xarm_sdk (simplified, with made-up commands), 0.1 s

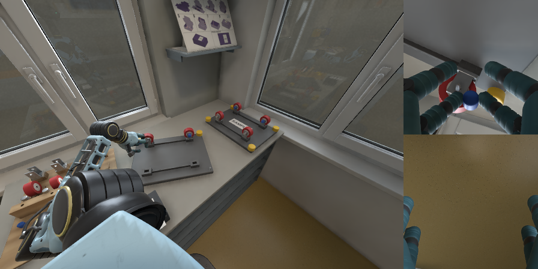R 173 -338 573, 1 0 -100, 99 16 1, 112, tips 19 -66 131, 19 66 131, -19 66 131, -19 -66 131. L 244 624 769, 47 22 -86, -85 36 -38, 27, tips 19 21 131, 19 -21 131, -19 -15 130, -19 15 130. Base. Head 44 41. Camera 111 59 1266, 54 53 -65, 70 -72 0
right.set_servo_cartesian([173.0, -337.8, 573.1, 179.7, 0.0, 99.2])
right.set_gripper_position(850)
right.move_thumb(18.6, -65.9, 131.1)
right.move_index(18.6, 65.7, 131.2)
right.move_middle(-18.6, 65.7, 131.2)
right.move_ring(-18.6, -65.8, 131.2)
left.set_servo_cartesian([243.7, 624.1, 768.8, -156.3, 20.7, -104.2])
left.set_gripper_position(203)
left.move_thumb(18.7, 21.4, 130.9)
left.move_index(18.6, -21.5, 130.9)
left.move_middle(-18.6, -14.8, 129.8)
left.move_ring(-18.6, 15.3, 130.0)
base.move(0.0, 0.0, 0.0)
head.move(44.1, 40.8)

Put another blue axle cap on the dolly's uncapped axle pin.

right.set_servo_cartesian([172.9, -337.9, 573.1, 179.7, 0.1, 99.1])
right.move_thumb(18.6, -65.8, 131.2)
right.move_ring(-18.6, -65.7, 131.2)
left.set_servo_cartesian([269.4, 627.7, 762.7, -163.0, 23.1, -115.9])
left.set_gripper_position(206)
left.move_thumb(18.3, 22.2, 130.9)
left.move_index(18.6, -21.8, 131.0)
left.move_middle(-18.6, -4.7, 126.0)
left.move_ring(-18.6, 4.8, 126.1)
base.move(0.2, 0.0, 0.0)
head.move(43.9, 40.9)
